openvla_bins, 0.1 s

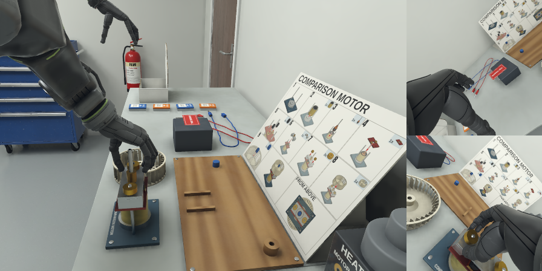R -146 61 596, -4 92 40, 95 -9 29, 36, tips 11 16 104, 18 63 105, 4 66 106, -11 61 102, -24 62 92. L -266 -300 908, -4 92 40, -99 3 -16, 81, tips 13 10 103, 18 -89 104, 3 -90 105, -11 -90 102, -24 -88 86. Base. Camera 1266, 4 -92 -40

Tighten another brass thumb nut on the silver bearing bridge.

128 122 126 128 136 132 104 128 128 128 128 128 128 128 126 129 128 128 128 128 128 128 128 128 128 128 128 128 255 128 128 128 128 128 128 128 128 128 128 128 128 128 128 128 128 128 128
